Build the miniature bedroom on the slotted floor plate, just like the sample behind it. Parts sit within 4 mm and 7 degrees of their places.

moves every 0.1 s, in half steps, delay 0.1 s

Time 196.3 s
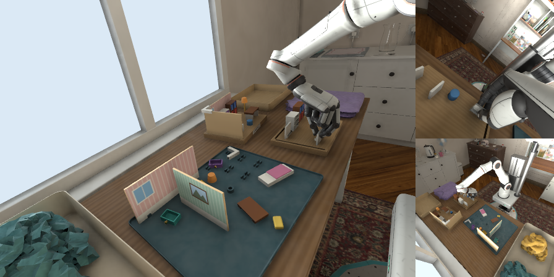C528 R592602435503600499580497440001t521556677i533579678m509578678r486561579l469560572e603498367

hold
R500508500
R500514498
R502516498
R502514498
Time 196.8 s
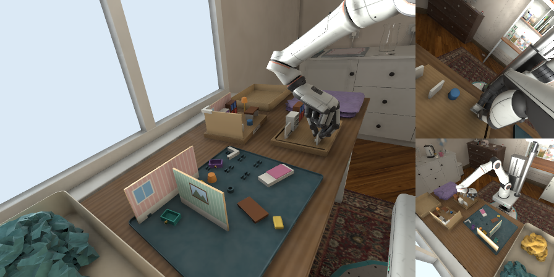C528 R592603435503600499580497440001t521556677i533579678m509578678r486561579l469560572e603499368

hold
hold
hold
Rt500509497i500496499m499495498
Rt500503499i500499499m500498499
Rt500499500i500501500m500501500
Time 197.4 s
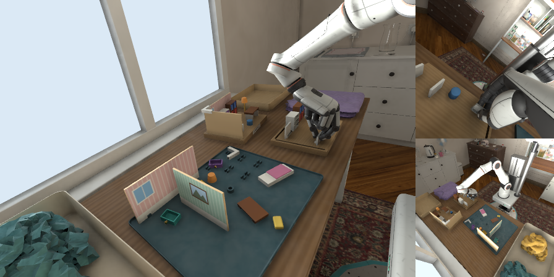C528 R592604435503600499580497440002t521556677i533579678m509578678r486561579l469560572e603499368

Rt500499500m500501500
Rt500498500i500502500m500502500
Rt500498500i500503500m500502500
Rt500494500i500506500m500505500r500499502l500499502
Rt501494500m500506500
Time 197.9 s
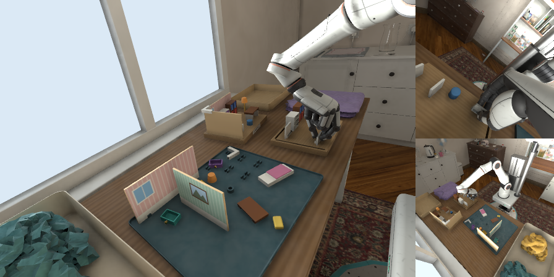C528 R592605435503600499580497440007t520553677i533581678m509581678r486561579l469560572e603499368

Rr500497508l500498505
Rr500498506l501497508
Rl501499505
Rr500500503l500501504
R500500498r500500503l501500502
